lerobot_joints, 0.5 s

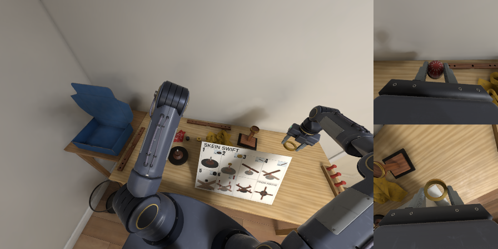R joints 17 50 14 59 -32 72 -159, 606 -335 974, 0 0 -100, -32 -95 0, 59. L joints -15 56 -50 94 131 28 55, 657 346 934, 77 7 -63, 9 -100 0, 38. Torso joints 561. Base. Camera 46 30 1572, 61 25 -75, 39 -92 0
{"right_j1.pos": 16.8, "right_j2.pos": 49.5, "right_j3.pos": 14.1, "right_j4.pos": 58.9, "right_j5.pos": -32.1, "right_j6.pos": 72.5, "right_j7.pos": -159.2, "right_grip.pos": 53, "left_j1.pos": -14.8, "left_j2.pos": 55.9, "left_j3.pos": -49.9, "left_j4.pos": 94.1, "left_j5.pos": 131.3, "left_j6.pos": 27.5, "left_j7.pos": 54.9, "left_grip.pos": 35, "t1.pos": 561.4, "forward.pos": 0.0, "left.pos": 0.0, "turn_left.pos": 0.0}

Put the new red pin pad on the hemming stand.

{"right_j1.pos": 16.7, "right_j2.pos": 49.5, "right_j3.pos": 14.1, "right_j4.pos": 58.8, "right_j5.pos": -32.0, "right_j6.pos": 72.5, "right_j7.pos": -159.2, "right_grip.pos": 44, "left_j1.pos": -21.4, "left_j2.pos": 52.4, "left_j3.pos": -45.5, "left_j4.pos": 98.1, "left_j5.pos": 124.8, "left_j6.pos": 28.5, "left_j7.pos": 52.2, "left_grip.pos": 0, "t1.pos": 561.4, "forward.pos": 0.0, "left.pos": 0.0, "turn_left.pos": 0.0}
